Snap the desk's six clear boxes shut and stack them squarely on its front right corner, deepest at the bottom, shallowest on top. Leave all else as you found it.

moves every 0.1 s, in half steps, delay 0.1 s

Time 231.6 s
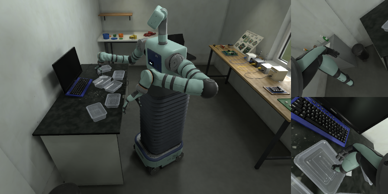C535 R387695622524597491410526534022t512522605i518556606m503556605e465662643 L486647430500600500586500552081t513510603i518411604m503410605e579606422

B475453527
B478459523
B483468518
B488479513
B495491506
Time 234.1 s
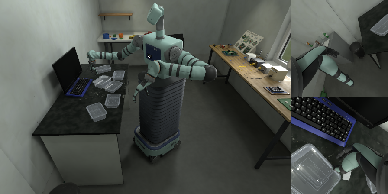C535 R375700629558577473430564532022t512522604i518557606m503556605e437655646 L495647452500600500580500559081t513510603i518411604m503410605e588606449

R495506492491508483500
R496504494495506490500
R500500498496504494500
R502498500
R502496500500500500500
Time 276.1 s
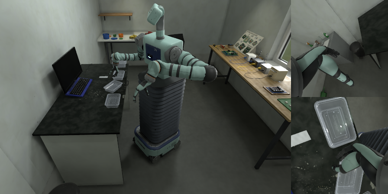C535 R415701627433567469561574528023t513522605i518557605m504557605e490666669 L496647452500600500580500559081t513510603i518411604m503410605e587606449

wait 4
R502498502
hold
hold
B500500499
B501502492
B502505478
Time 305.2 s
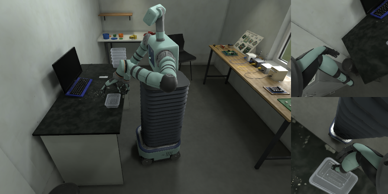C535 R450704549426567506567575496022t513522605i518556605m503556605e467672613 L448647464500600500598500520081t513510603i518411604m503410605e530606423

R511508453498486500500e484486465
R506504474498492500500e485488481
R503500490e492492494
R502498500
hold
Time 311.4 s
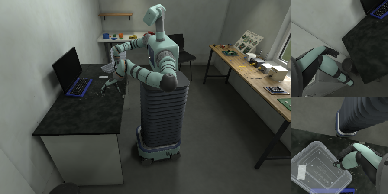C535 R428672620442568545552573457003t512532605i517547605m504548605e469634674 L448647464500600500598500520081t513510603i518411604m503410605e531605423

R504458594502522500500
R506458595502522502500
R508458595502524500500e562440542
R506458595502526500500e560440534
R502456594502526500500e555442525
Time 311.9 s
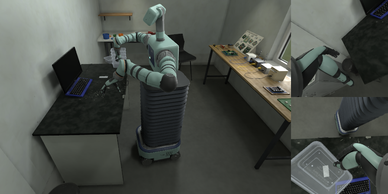C535 R429661647453568557541574446003t512532605i517547605m504548605e486616687 L448647464500600500598500520081t513510603i518411604m503410605e531606423

R498456594502524500500e549456519
R494456594502524500500e539476512
R490456596502526500500e528488508 Le498498500
R488460597502526500500
R486464597502526500500
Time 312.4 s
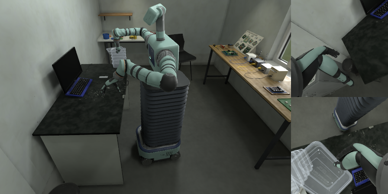C535 R427649674467568566527573438003t512532605i517547605m504548605e497610690 L448647465500600500598500520081t513510603i518411604m503410605e530605423

R486464597502526500500
R486474597502526500500
R486482597502526500500e488498497
R488492595502526500500e482506497
R489502587504522500500
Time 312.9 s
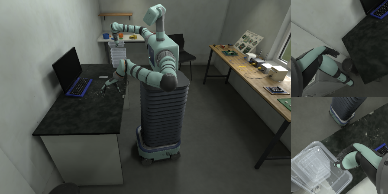C535 R423643702485569571511573432003t512532605i517547605m504548605e495608690 L448647465500600500598500520081t513510603i518411604m503410605e530605423

R492510570504518500500
R495514550502514500500
R498512528502508500500
R499512512
hold
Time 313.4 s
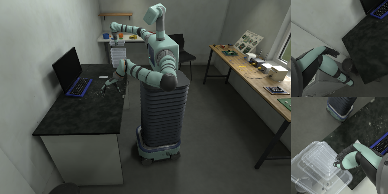C535 R421647714493568573504574432003t512532605i517547605m504548605e491610689 L448647465500600500598500520081t513510603i518411604m503410605e530605423

hold
hold
hold
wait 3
R504496496
hold
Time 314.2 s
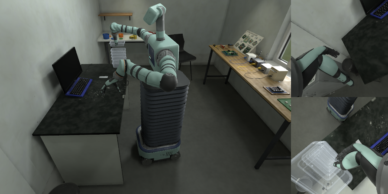C535 R421647714492567573504574433003t512532605i517547605m504548605e491611689 L448647465500600500598500520081t513510603i518411604m503410605e530605423

R504496498
hold
hold
R504510500
R504526502500500502500
R502540502
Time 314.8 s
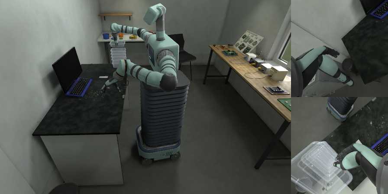C535 R422650714492568573504574433003t512532605i517547605m504548605e492613689 L448647465500600500598500520081t513510603i518411604m503410605e530605423

R502546502500500502500
R504538500
R504526498500500502500
R502512498t502513495i500492497m500494497
R502504498
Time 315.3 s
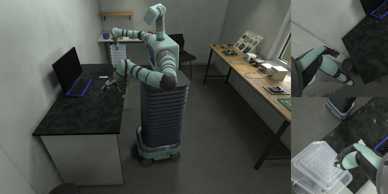C535 R422660715491568573503574432003t512532605i517547605m504548605e493619689 L448647465500600500598500520081t513510603i518411604m503410605e530605423

hold
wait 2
Rt501507498i500496499m500497499
Rt499500500i499500500m500499500
Rt500499500i500501500m500501500
Rt500498500i500502500m500502500
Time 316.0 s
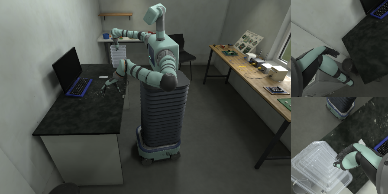C535 R422660715491568573503574432005t512531605i517548606m503549605e493619688 L448647465500600500598500520081t513510603i518411604m503410605e530605423

Rt500498500i500502500m500503500
Rt500497500i500503500m500503500
Rt500492500i500507500m500508500
Rm500506500
Rm500504500
Rt501498500
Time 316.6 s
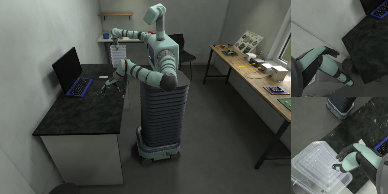C535 R422660715491568573503574432022t512522605i517556605m503557605e493619689 L448647465500600500598500520081t513510603i518411604m503410605e530605423

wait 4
R504492494t500495500i500505500m500505500
R505486488t500489500i500510500m500510500
R506480474i500510500m500510500
R507474458
R506468440
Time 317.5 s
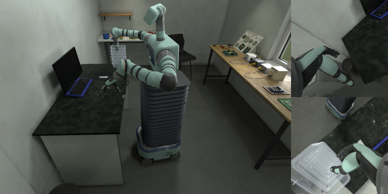C535 R422658710491567573503574432040t513513605i517566606m503566605e494616689 L448647465500600500598500520081t513510603i518411604m503410605e530605423

R507468426
R507470414
R508472408e492468498
R507476416e490466495
R506480432e484468493
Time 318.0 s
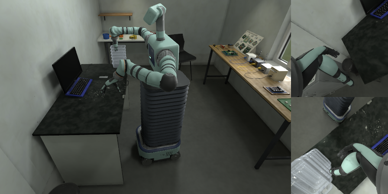C535 R423650688491567574503574433043t513511605i517567606m503567605e493606689 L448647465500600500598500520081t513510603i518411604m503410605e530605423

R505484454
R504488472
R505494488
hold
hold
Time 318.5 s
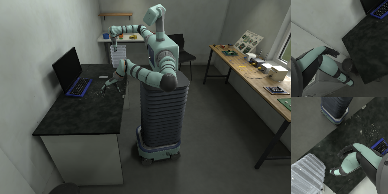C535 R424648679491567573503574433043t513511605i517567606m503567605e492602688 L448647465500600500598500520081t513510603i518411604m503410605e530605423

hold
hold
hold
hold
hold
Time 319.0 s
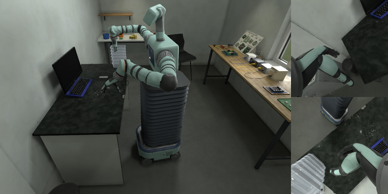C535 R424648679491568573503574432043t513511605i517567606m503567605e492602688 L448647465500600500598500520081t513510603i518411604m503410605e530605423

hold
hold
hold
hold
hold
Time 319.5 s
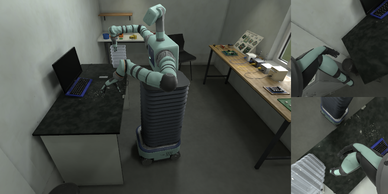C535 R424648679491568573503574432043t513511605i517567606m503567605e492602688 L448647465500600500598500520081t513510603i518411604m503410605e530605423

done
